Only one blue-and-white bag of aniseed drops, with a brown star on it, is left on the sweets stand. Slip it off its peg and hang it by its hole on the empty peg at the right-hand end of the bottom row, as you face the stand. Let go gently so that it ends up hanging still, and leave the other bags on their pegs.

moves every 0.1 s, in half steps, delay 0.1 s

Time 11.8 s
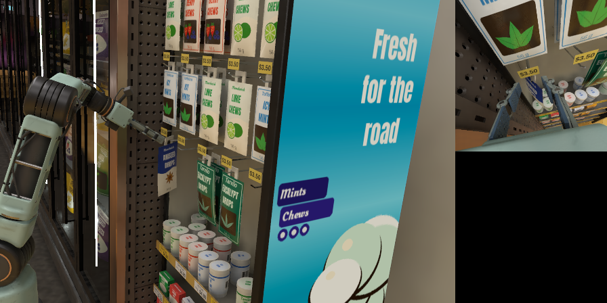C514 R441573590571554545553500415044e406531472

R483506512
R491512508
R496520505
R502522501
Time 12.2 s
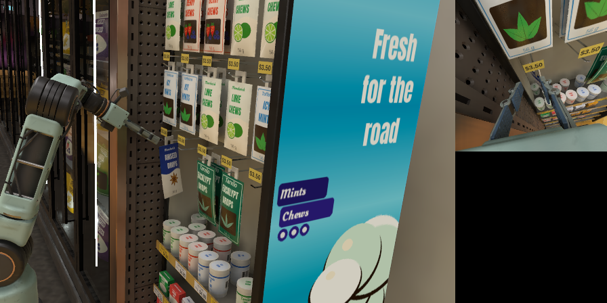C514 R439575591571554545553500415045e406531474

R506516499500500500508
R512510494
R519504492500500500511
R522500494
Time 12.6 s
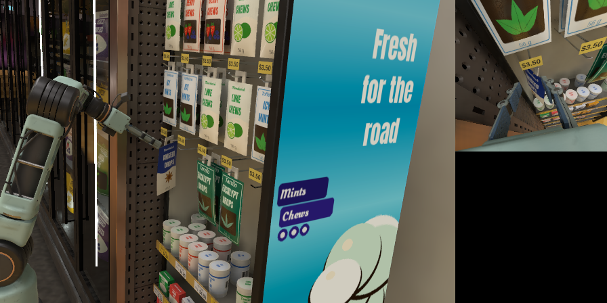C514 R441579591571554545553500415058e406531473

R523498500500500500505
R523500503
R525500504
R522500504
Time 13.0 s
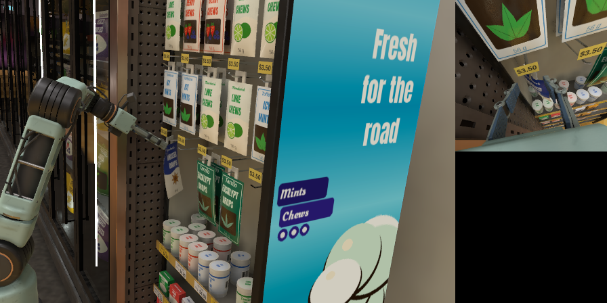C514 R445579591571554545553500415063e408532473

R518500506
R514498505
R511498506
hold
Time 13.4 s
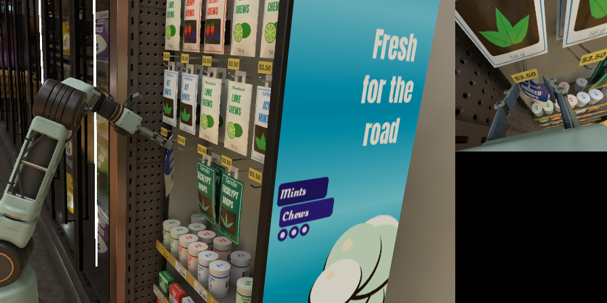C514 R449578592571554544553500415063e410532473

hold
R500500500
hold
hold
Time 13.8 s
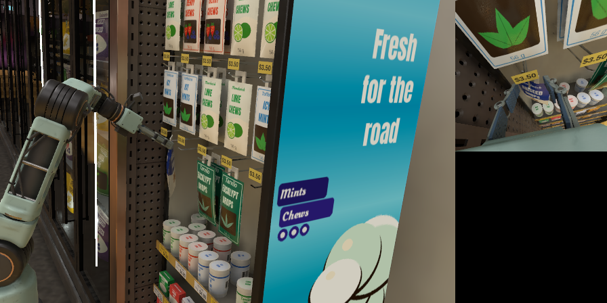C514 R450578592571554545553500415063e411533474

R494504495
R486506489500498503485
R484504488
R490502490500500500462
